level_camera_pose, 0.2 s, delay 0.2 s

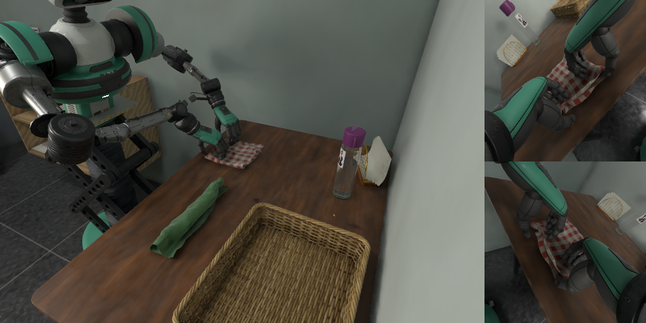R -118 570 916, 1 99 12, 99 -2 11, 39, tips 15 19 124, 21 74 125, 4 73 125, -12 74 122, -28 76 110. L -81 571 1008, -6 100 -8, -69 2 72, 39, tips 15 -20 124, 21 -74 125, 4 -74 125, -13 -74 122, -27 -76 109. Base. Camera 589, -1 55 83, 100 2 0
R470643479501599512599498511039t500500500i500500500m500500500r500500500l500500500 L480643502494600492431502572039t500500500i500500500m500500500r500500500l500500500 B500500500

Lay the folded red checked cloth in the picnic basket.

R470640478500599512599499511038t500501500i500499500r500501500 L480640503494600493431501572039m500499500l500500499
